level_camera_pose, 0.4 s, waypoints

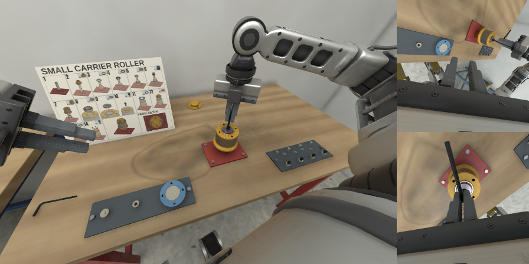R 100 257 329, 0 100 0, 95 0 -32, 5. L -210 181 162, 63 71 32, 63 -71 32, 22. Base. Camera 421, 0 70 72, 100 0 0
R525564332500600500595500468005 L447545291563571532563429532022 B500500500

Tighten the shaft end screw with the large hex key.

R525566332500600500595500468000
